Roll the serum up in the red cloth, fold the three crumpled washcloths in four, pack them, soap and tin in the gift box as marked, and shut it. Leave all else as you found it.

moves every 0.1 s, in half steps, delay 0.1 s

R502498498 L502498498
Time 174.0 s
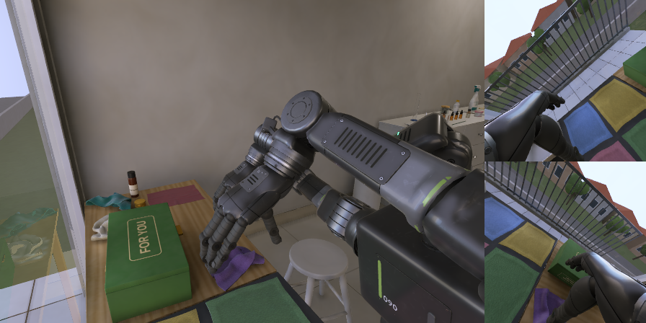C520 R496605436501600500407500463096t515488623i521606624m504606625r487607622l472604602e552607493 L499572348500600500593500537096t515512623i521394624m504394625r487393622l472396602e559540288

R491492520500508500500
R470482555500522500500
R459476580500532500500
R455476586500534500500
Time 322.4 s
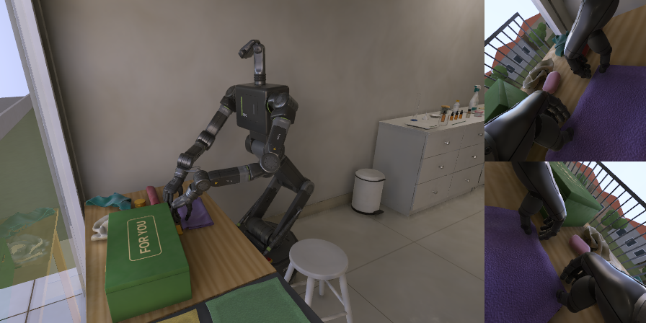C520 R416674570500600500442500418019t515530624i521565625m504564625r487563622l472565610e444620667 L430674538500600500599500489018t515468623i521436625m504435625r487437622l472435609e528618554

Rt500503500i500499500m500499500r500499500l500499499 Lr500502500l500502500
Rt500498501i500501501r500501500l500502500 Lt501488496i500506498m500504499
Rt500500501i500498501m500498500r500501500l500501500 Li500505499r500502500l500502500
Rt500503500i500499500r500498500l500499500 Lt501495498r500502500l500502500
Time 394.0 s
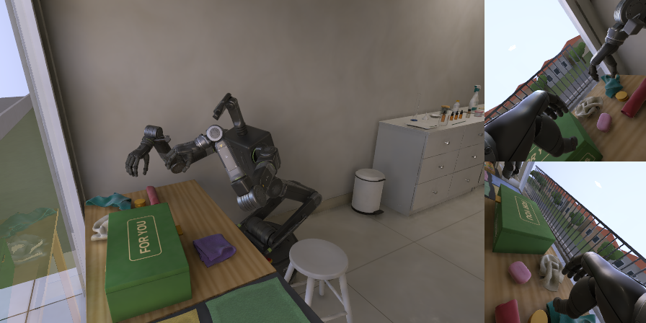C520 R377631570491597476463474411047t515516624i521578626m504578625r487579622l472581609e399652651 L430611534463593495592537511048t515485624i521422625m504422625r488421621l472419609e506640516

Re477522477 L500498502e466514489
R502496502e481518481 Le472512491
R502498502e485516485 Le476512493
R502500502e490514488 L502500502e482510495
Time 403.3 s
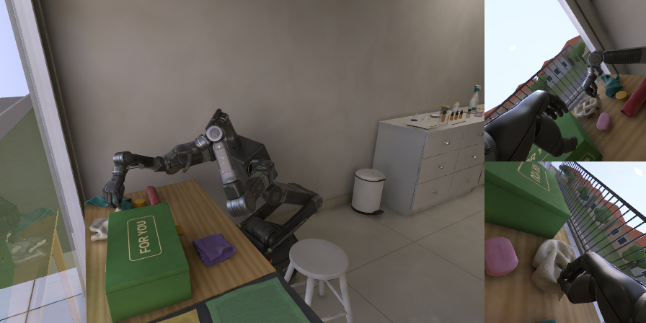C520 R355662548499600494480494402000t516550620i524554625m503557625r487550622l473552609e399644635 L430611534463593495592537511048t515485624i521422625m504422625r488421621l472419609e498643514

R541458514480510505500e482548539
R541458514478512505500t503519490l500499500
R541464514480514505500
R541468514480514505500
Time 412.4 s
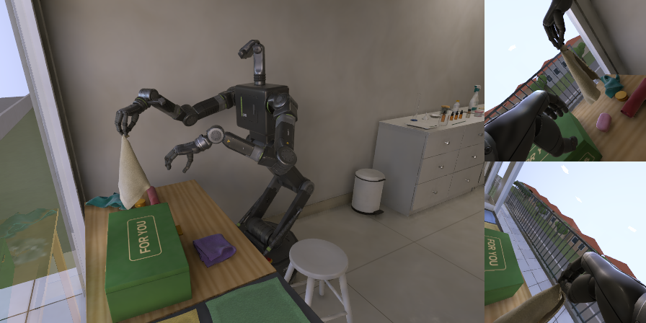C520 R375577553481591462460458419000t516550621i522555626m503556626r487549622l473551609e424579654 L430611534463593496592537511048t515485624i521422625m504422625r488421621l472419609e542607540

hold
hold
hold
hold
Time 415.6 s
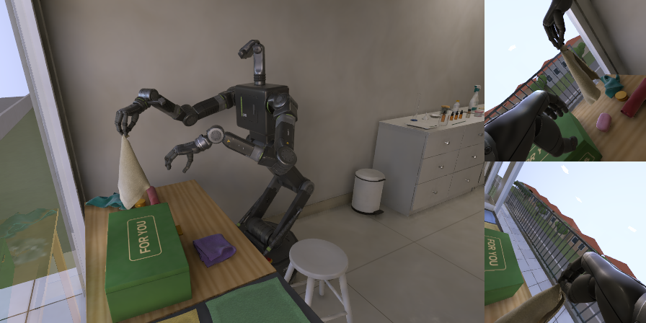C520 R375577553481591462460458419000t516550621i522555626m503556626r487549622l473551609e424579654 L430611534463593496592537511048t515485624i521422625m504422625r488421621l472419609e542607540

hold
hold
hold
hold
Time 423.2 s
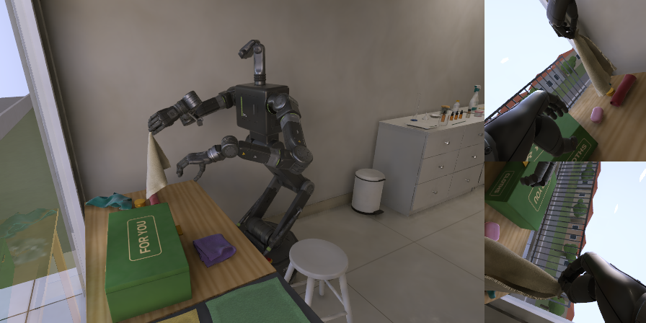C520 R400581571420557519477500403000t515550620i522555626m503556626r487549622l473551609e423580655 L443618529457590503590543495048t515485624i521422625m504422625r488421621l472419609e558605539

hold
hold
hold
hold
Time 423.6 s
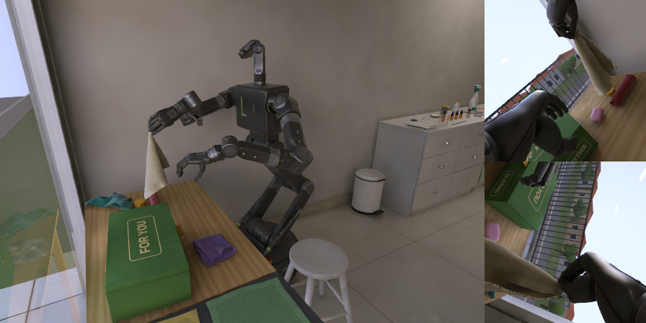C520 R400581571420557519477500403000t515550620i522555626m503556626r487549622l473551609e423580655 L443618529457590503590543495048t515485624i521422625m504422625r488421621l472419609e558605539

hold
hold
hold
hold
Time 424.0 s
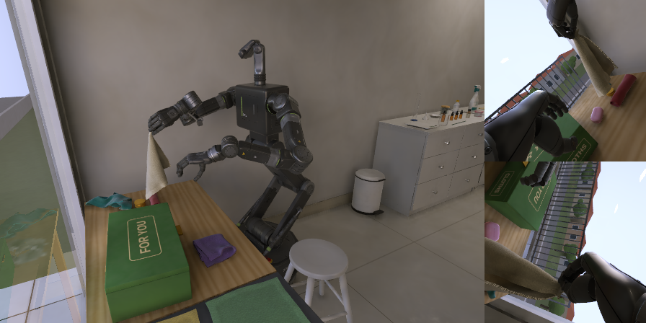C520 R400581571420557519477500403000t515550620i522555626m503556626r487549622l473551609e423580655 L443618529457590503590543495048t515485624i521422625m504422625r488421621l472419609e558605539

hold
hold
hold
hold
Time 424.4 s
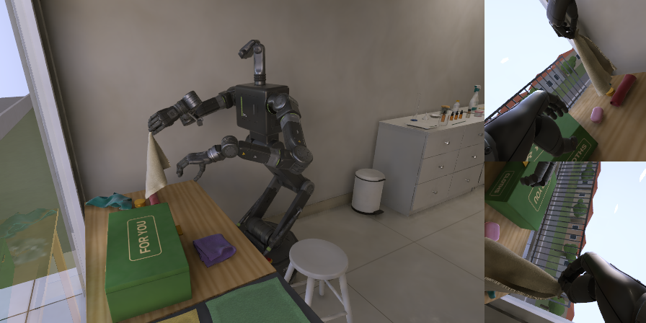C520 R400581571420557519477500403000t515550620i522555626m503556626r487549622l473551609e423580655 L443618529457590503590543495048t515485624i521422625m504422625r488421621l472419609e558605539

hold
hold
hold
hold
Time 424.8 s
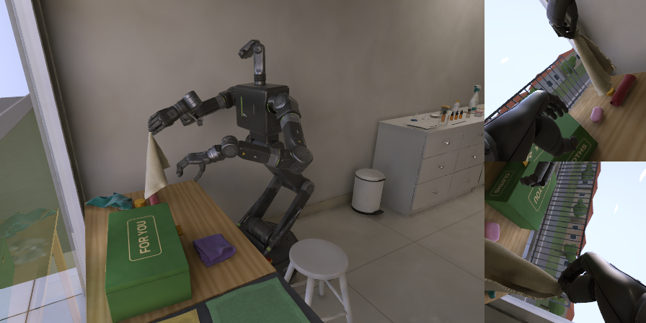C520 R400581571420557519477500403000t515550620i522555626m503556626r487549622l473551609e423580655 L443618529457590503590543495048t515485624i521422625m504422625r488421621l472419609e558605539

hold
hold
hold
hold
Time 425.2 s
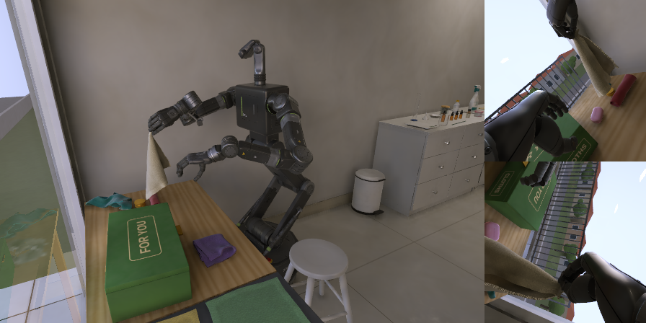C520 R400581571420557519477500403000t515550620i522555626m503556626r487549622l473551609e423580655 L443618529457590503590543495048t515485624i521422625m504422625r488421621l472419609e558605539

hold
hold
hold
hold
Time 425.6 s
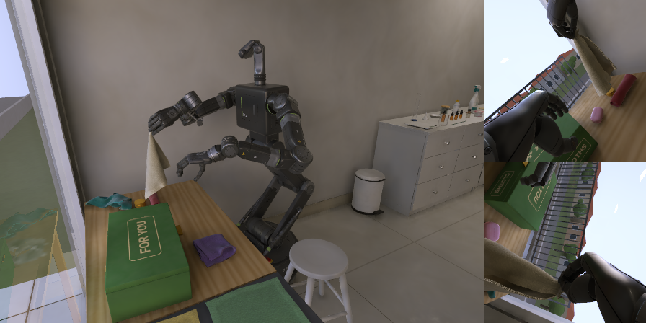C520 R400581571420557519477500403000t515550620i522555626m503556626r487549622l473551609e423580655 L443618529457590503590543495048t515485624i521422625m504422625r488421621l472419609e558605539

hold
hold
hold
hold
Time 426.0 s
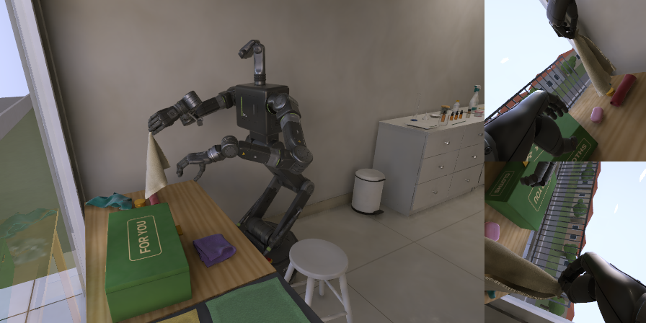C520 R400581571420557519477500403000t515550620i522555626m503556626r487549622l473551609e423580655 L443618529457590503590543495048t515485624i521422625m504422625r488421621l472419609e558605539

hold
hold
hold
hold
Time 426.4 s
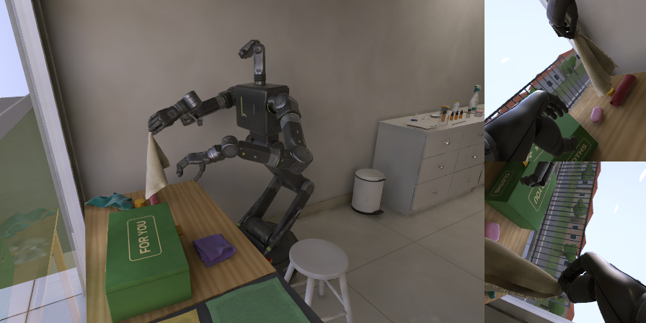C520 R400581571420557519477500403000t515550620i522555626m503556626r487549622l473551609e423580655 L443618529457590503590543495048t515485624i521422625m504422625r488421621l472419609e558605539

L498504510508498506500t500499500m500501500r500503500l500503500
L497510518514496511500t500493500i500503500m500502500
L499508516510498510500t500498500i500502500r500502500e514498499
L498500508504500504500t500495500i500503500m500502500r500501500l500501500e515472481
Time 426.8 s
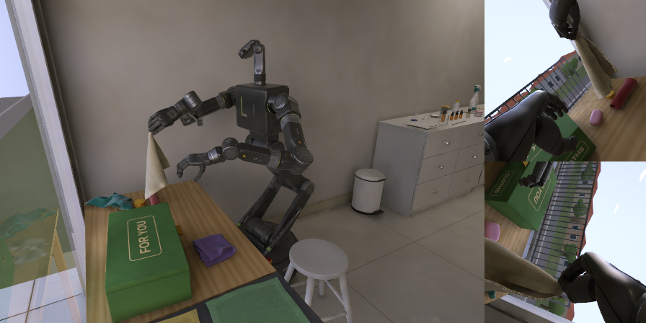C520 R400581571420557519477500403000t515550620i522555626m503556626r487549622l473551609e423580655 L442619531453588508588547500044t515482624i521423625m504423625r488423621l472421609e560607540

Lt501489498i500507499m500504499e513460475
L500498502t500501500i500501500m500501500e511460478
L500500506502498502500t499500500i500502500m500503500r500503500l500503500e511468484
L498506512510496508500t499500500m500501500e510492498
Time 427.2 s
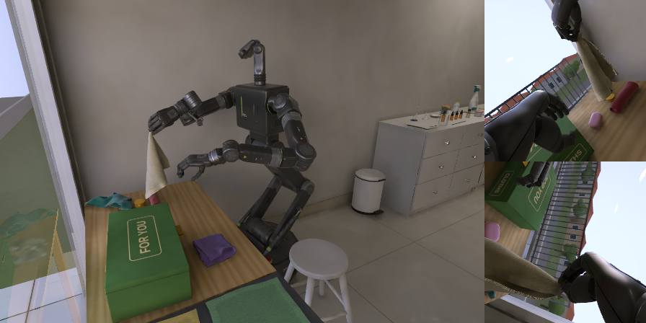C520 R400581571420557519477500403000t515550620i522555626m503556626r487549622l473551609e423580655 L442620531452587508588548500035t516477624i521427625m504426625r488424621l472422609e562599535

L497510520517496513500t500501500i500499500m500501500r500501500l500501500
R500498502500502502500 L495512522521494515500t500499500i500501500r500501500l500501500
R500498502500504502500 L495512522521494513500t500502500i500499500
R502496502500506502500 L495512522519494513500t500499500i500501500r500501500
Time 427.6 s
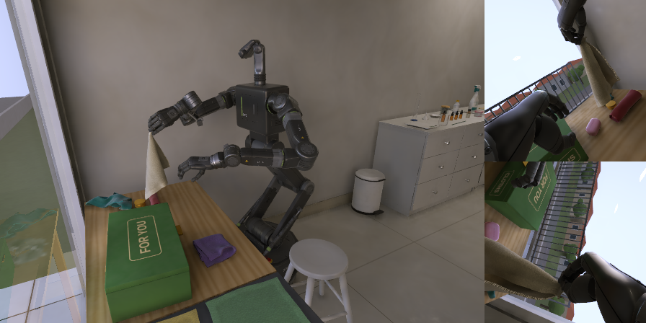C520 R400581571420557520476500403000t515550620i522555626m503556626r487549622l473551609e424580654 L441622535444581517583555510036t515478624i521427625m504427625r488426621l472424609e564603538

R502496502500506504500 L495512522519492513500t501494500i500503500m500502500
R502498502500506504500 L495512522521492513500t501491499i500504500
R502498502500506504500 L495512522520492511500t500502500i501500500m500501500
R502498502500506502500 L495512522518492511500i500498500
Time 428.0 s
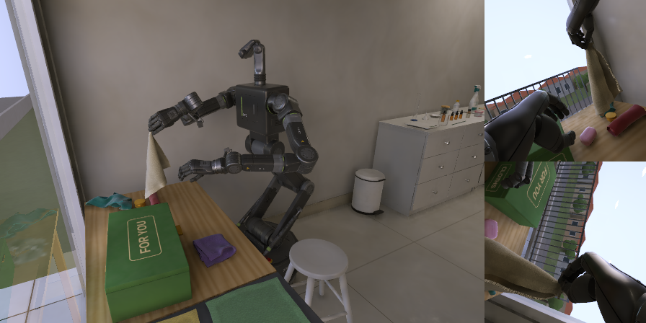C520 R400581571420555524472500404000t515550620i522555626m503556626r487549622l473551609e425579652 L439625539436572525576560523028t516472624i521430625m504428625r488427621l472425609e566608542

R502498502500506502500 L495510522518492511500i500498500
R502498502500506504500 L495510522518492511500
R502498500500506504500 L493510522518492511500
R502498502500506504500 L493510522518492511500
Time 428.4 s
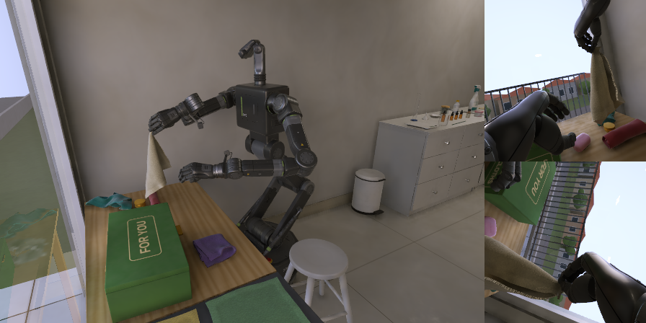C520 R400581570420553527468500405000t515550620i522555626m503556626r487549622l473551609e426579651 L438627544428563530570562536035t515478624i521428625m504428625r488427621l472425609e566614546

R502498502500506504500 L495510522520492511500e501516514
R502498502500506502500 L495508522518492509500e500514512
R502498500500506502500 L495508520516492507500e497530530
R502498502500506504500e504486492 L493506522518492509500e496544548
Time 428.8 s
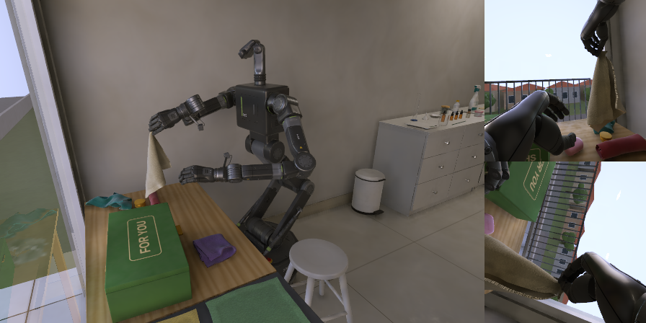C520 R400581570420551531463499407000t515550620i522555626m503557626r487549622l473551609e427578649 L436629548422553534562561548036t515479624i521428625m504428625r488427621l472425609e565619551

R502498502500506504500e500480494 L495508522518492509500e494544550
R502498502500506502500e502480490 L495508520516490507500
R502498502500506502500e504484492 L495508520516490507500e498504504
R502498502500506504500e504484492 L495504518516492507500e496504506
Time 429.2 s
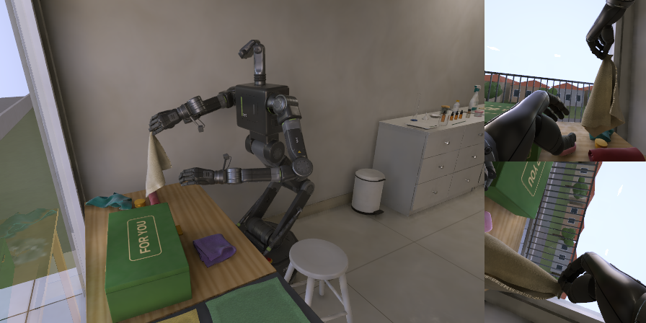C520 R401581570420549535459499409000t515550620i522555626m503557626r487549622l473551609e427575647 L434631552417543535555558560036t515479624i521428625m504428625r488427621l472425609e565623556

R502498502500508504500e504484490 L493508524518492507500e494510512
R504498502500510504500 L491508530522486511500e491522526
R504498500500510506500e509482484 L489514536526484511500
R502498500502512506500 L489512536528484511500
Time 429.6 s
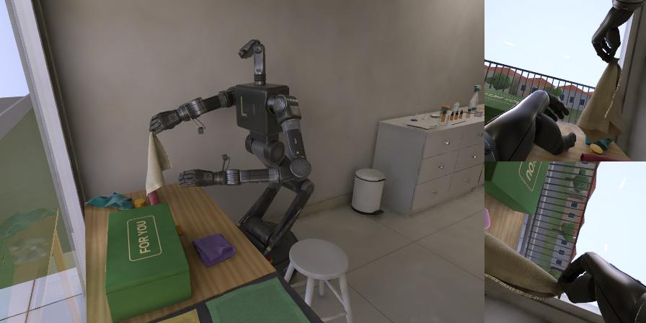C520 R401581570421547540453498412000t515550620i522554626m503557626r487549622l473551609e429571645 L432633557411531534546551573036t515479624i521428625m504428625r488427621l472425609e563628562

R502498500502512506500e513480481 L489512534526482509500
R504500500500512506500 L491510534526482509500
R502498500500512506500e515482481 L491508534524482507500
R502500500500512506500 L489508534522482507500
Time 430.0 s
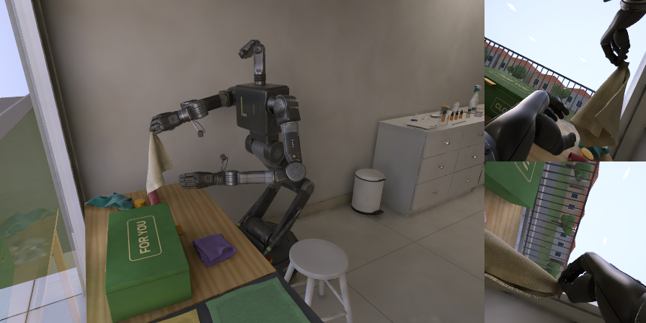C520 R402581570423543548446496416000t515550620i522554626m503557626r487549622l473551609e432568641 L430635563406519527532537587036t515479624i521428625m504428625r488427621l472425609e560634573

R502496500500512506500e517482479 L489506532522482505500
R504498500502512506500 L491506532520480505500
R504498500502514506500e523486477 L493504530518480505500
R504498500500512506500 L493502530518480503500
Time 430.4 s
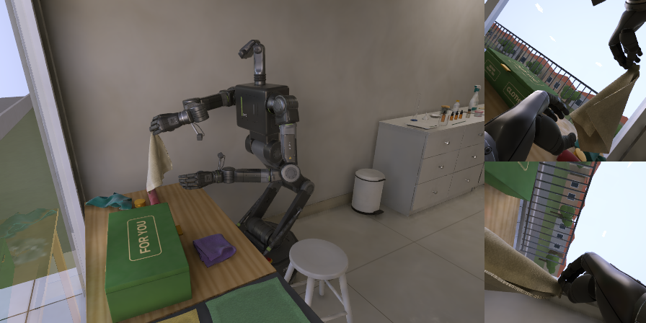C520 R402581569426538555438495421000t515550621i522554625m503557626r487549622l473551609e436565637 L428637570402511515518524596036t515479624i521428625m504428625r488427621l472425609e556639586

R502498500500512506500 L493500530518480503500e478508541
R502500502500512506500 L493500528516478503500e473504525
R502498500500510506500 L493500526514478503500e471504521
R502498502500506504500 L495500526512476502500e469504529
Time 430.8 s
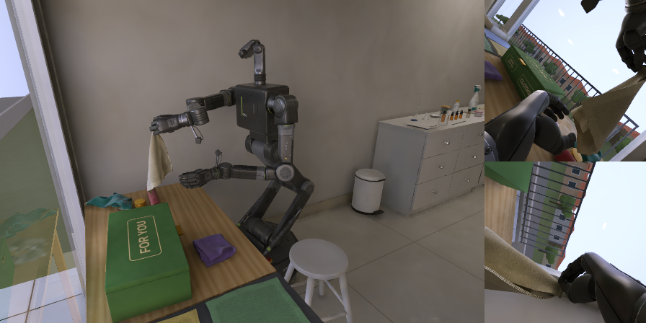C520 R403581569430535562432492428000t515550621i522554625m503557626r487549622l473551609e441564633 L426637574400507501502511599036t515479624i521428625m504428625r488427621l472425609e550641593

L495498526512474502500e468504543
R500498504 L495496526510472502500
R500498504500500500500 L495498524508470500500
R500498502 L497496522506468498500e456496546
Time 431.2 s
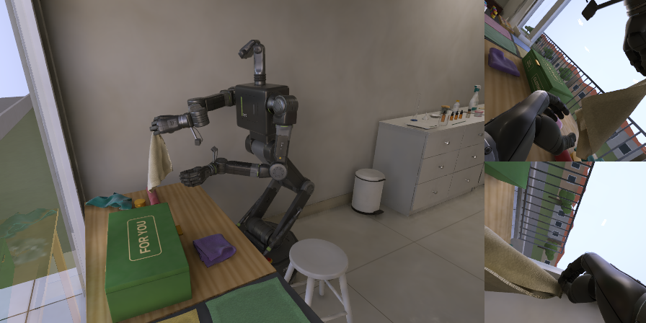C520 R403581569431534563430491429000t515550621i522554625m503557626r487549622l473551609e441564633 L425637579402507482482503598036t515479624i521428625m504428625r488427621l472425609e542641604

L499496520506472500500e455492528
L498496512502484500500e472494511
L500498504500494500500
hold
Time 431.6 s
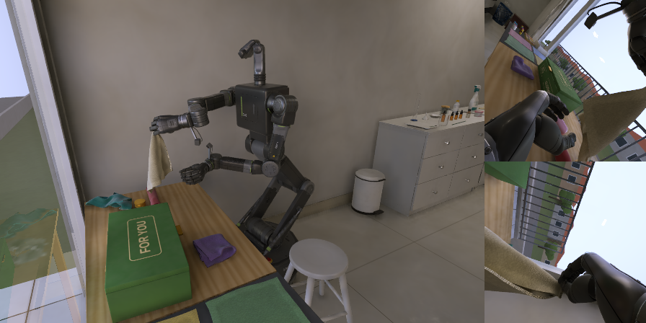C520 R403581569431534564430491429000t515550621i522554625m503557626r487549622l473551609e441564633 L425637581406509466466500594036t515479624i521428625m504428625r488427621l472425609e536640608

hold
hold
hold
hold
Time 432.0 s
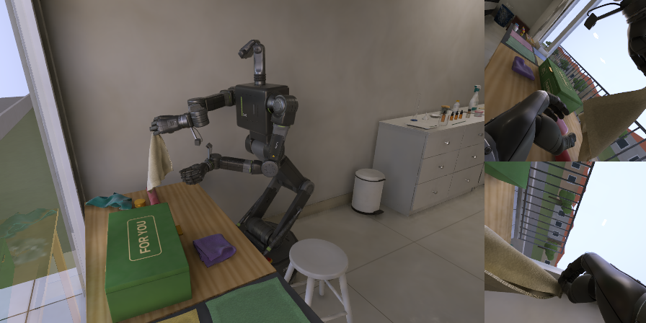C520 R403581569431534564430491429000t515550621i522554625m503557626r487549622l473551609e441564633 L425637581406508466466500594036t515479624i521428625m504428625r488427621l472425609e536640608

hold
hold
hold
hold
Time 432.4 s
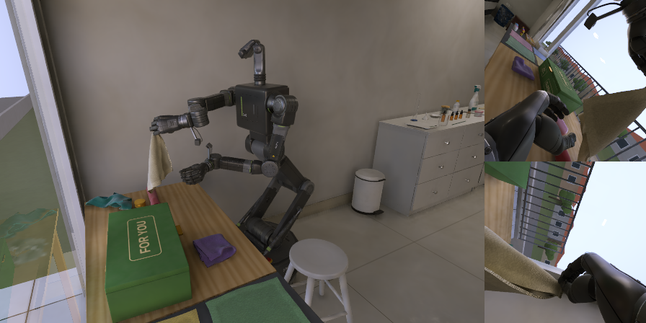C520 R403581569431534564430491429000t515550621i522554625m503557626r487549622l473551609e441564633 L425637581406508466466500594036t515479624i521428625m504428625r488427621l472425609e536640608

hold
hold
hold
hold
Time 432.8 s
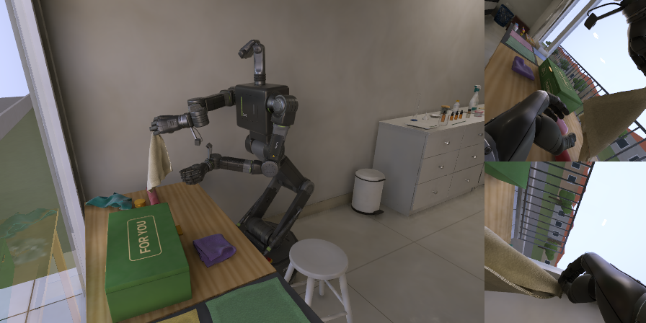C520 R403581569431534564430491429000t515550621i522554625m503557626r487549622l473551609e441564633 L425637581406508466466500594036t515479624i521428625m504428625r488427621l472425609e536640608

hold
hold
hold
hold
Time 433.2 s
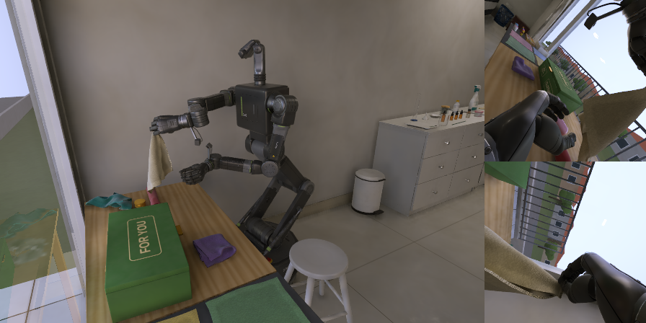C520 R403581569431534564430491429000t515550621i522554625m503557626r487549622l473551609e441564633 L425637581406508466466500594036t515479624i521428625m504428625r488427621l472425609e536640608

hold
hold
hold
hold
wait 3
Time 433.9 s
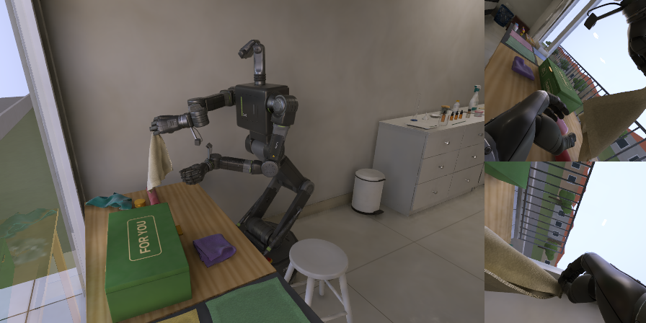C520 R403581569431534564430491429000t515550621i522554625m503557626r487549622l473551609e441564633 L425637581406508466466500594036t515479624i521428625m504428625r488427621l472425609e536640608

hold
hold
hold
hold
R500496504496500496500 L508492492500512500500m500499500e519504465
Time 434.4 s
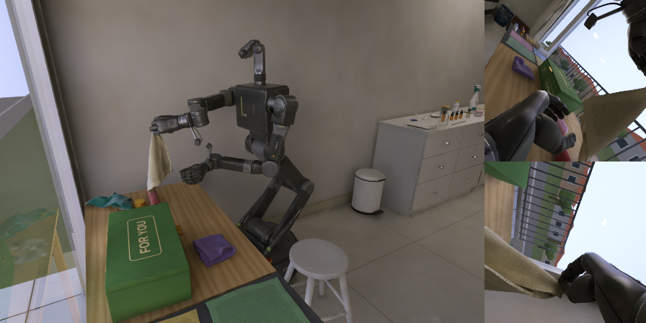C520 R403581569431534564430491429000t515550621i522554625m503557626r487549622l473551609e441564633 L425637581406508466466500594036t515479624i521428625m504428625r488427621l472425609e536640608

R500496504492500494500 L513484481500522500500t500501500i500499500m500498500r500499500l500499500e535504431
R502494502488500492500 L515482475500526500500e543500424
R502496500488500492500e492490504 L515482477500528500500t500502500i500498500
R500496502490500492500 L515482479500528500500i500499500r500499500
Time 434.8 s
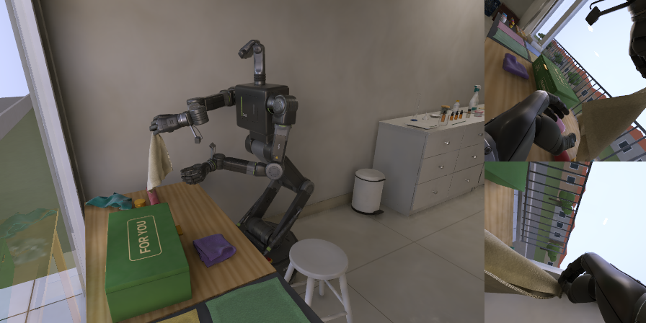C520 R403581569432541561430490429000t515550621i522554625m503557626r487549622l473551609e439564634 L427635577402508481481500598038t515479624i521427625m504426625r488426621l472424609e545640594

R500494504490500492500e490486508 L515482479500526500500i500499500m500499500r500499500l500499500
R500494506488500492500 L515482477500526500500
R500494506488500492500e488486506 L515482477498526500500t500501500i500499500r500499500l500498500
R500498504490500492500 L513482477498526500500
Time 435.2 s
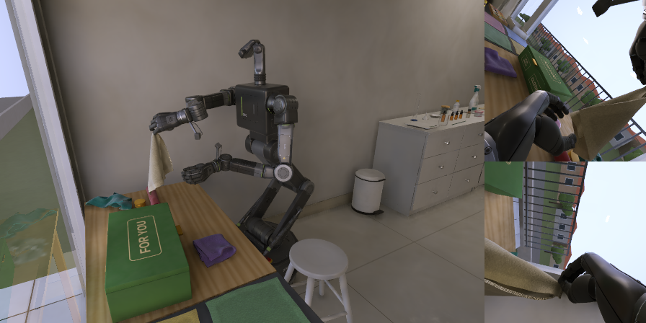C520 R403581569435550557429488430000t515550621i522554625m503557626r487549622l473551609e437561636 L430631573400508501501500600040t515480624i521426625m504425625r488425621l472423609e554638581

R500494504490500492500e490486506 L513482477500528500500t500502500i500499500m500499500r500499500
R500496504490500492500 L513482479500528500500r500499500
R498494504488500492500e488486510 L513482479500526500500i500499500m500498500r500498500l500499500
R500496504488500490500 L513480477500526500500r500499500
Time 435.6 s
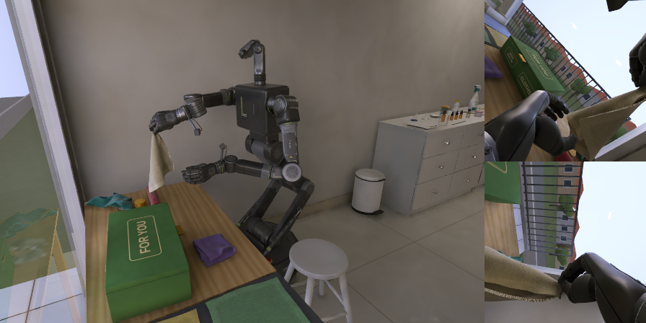C520 R403581569438558553429487431000t515550621i522554625m503557626r487549622l473551609e435559638 L433628569403509521521500598042t515482624i521425625m504425625r488424621l472422609e561631567

R500494504490500492500e492488506 L511482480500524500500
R500498504 L508488488500516500500
R500498504498500498500 L504494498
R500498504
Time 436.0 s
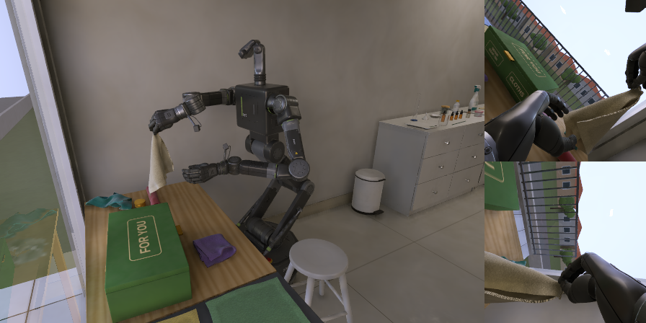C520 R403581569440563550428486432000t515550621i522554625m503556626r487549622l473551609e433557639 L435626566407509535535500594043t515482624i521424625m504423625r488423621l472421609e564625559

hold
hold
hold
hold
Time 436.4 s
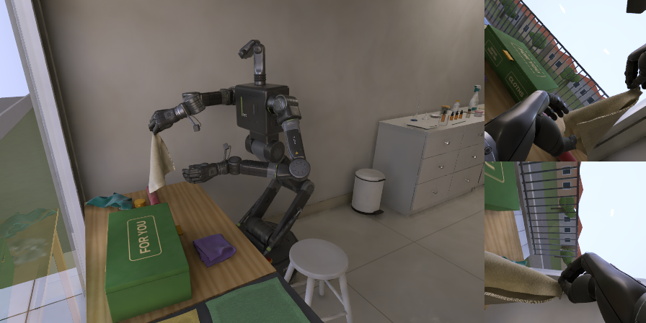C520 R403581569441564549428486432000t515550621i522554625m503556626r487549622l473551609e433557639 L435625566407509535535500594044t515482624i521424625m504423625r488423621l472421609e564625559

hold
hold
hold
hold
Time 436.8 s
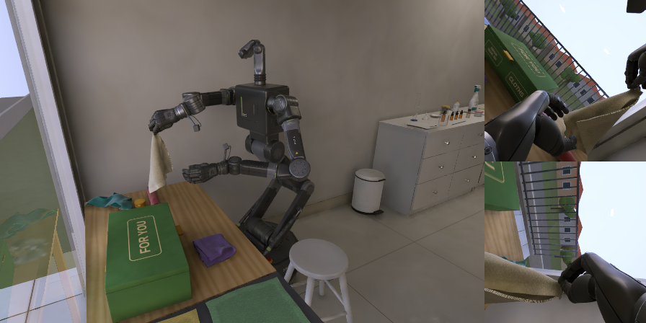C520 R403581569441563549428486432000t515550621i522554625m503556626r487549622l473551609e433557639 L435625566407509534535500594044t515482624i521424625m504423625r488423621l472421609e564625559

hold
hold
hold
hold
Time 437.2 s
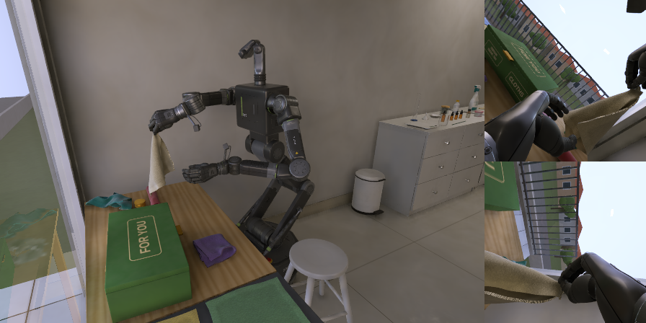C520 R403581569441563549428486432000t515550621i522554625m503556626r487549622l473551609e433557639 L435625566407509534535500594044t515482624i521424625m504423625r488423621l472421609e564625559

hold
hold
hold
hold
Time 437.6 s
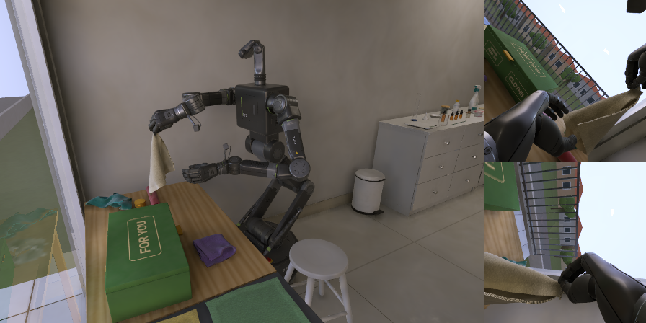C520 R403581569441563549428486432000t515550621i522554625m503556626r487549622l473551609e433557639 L435625566407509534535500594044t515482624i521424625m504423625r488423621l472421609e564625559

hold
hold
hold
hold
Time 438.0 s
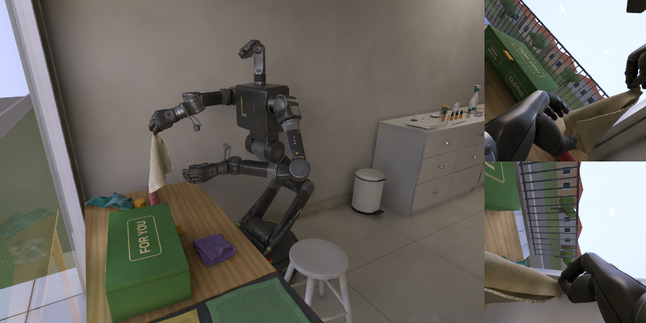C520 R403581569441563549428486432000t515550621i522554625m503556626r487549622l473551609e433557639 L435625566407509534535500594044t515482624i521424625m504423625r488423621l472421609e564625559

hold
hold
hold
hold
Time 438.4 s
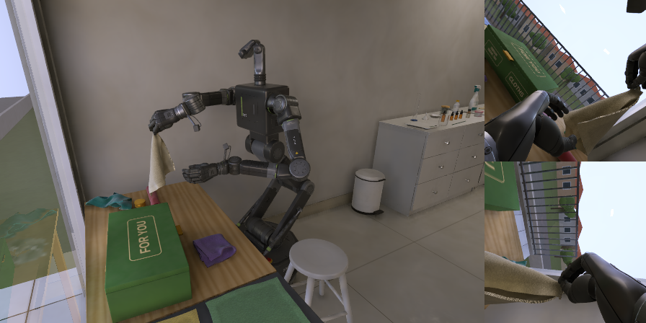C520 R403581569441563549428486432000t515550621i522554625m503556626r487549622l473551609e433557639 L435625566407509534535500594044t515482624i521424625m504423625r488423621l472421609e564625559

hold
hold
hold
hold
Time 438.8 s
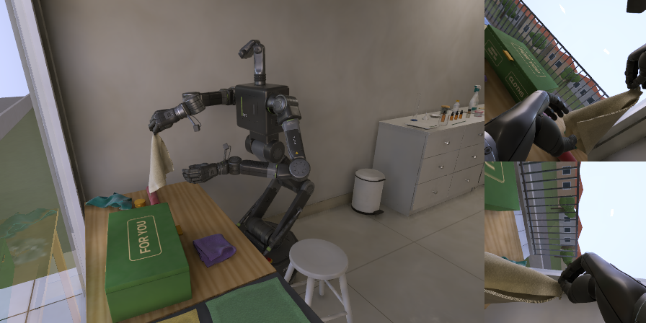C520 R403581569441563549428486432000t515550621i522554625m503556626r487549622l473551609e433557639 L435625566407509534535500594044t515482624i521424625m504423625r488423621l472421609e564625559

hold
hold
hold
hold
